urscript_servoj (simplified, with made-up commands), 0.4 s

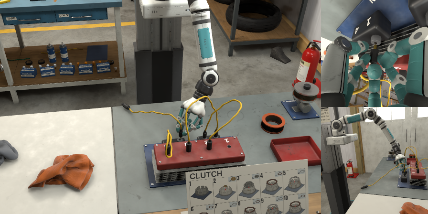R joints -12 71 80 -71 36 81, 717 0 117, 35 -49 -80, 92 0 40, 27, tips 0 -31 147, 26 -8 108, 7 11 151, 12 -17 93, -14 -6 152. Torso joints 924. Base. Camera 1893 -260 1164, -79 11 -61, 14 99 0
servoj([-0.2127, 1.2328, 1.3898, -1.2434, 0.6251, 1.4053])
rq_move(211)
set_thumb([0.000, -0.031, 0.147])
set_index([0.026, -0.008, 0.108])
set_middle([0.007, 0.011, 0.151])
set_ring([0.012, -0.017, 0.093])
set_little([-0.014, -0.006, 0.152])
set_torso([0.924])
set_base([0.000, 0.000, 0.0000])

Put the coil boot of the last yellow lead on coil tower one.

servoj([-0.2086, 1.2433, 1.3815, -1.2490, 0.6238, 1.4072])
rq_move(235)
set_thumb([0.000, -0.032, 0.147])
set_middle([-0.002, 0.001, 0.145])
set_little([-0.002, 0.002, 0.145])
set_base([0.000, 0.000, -0.0001])
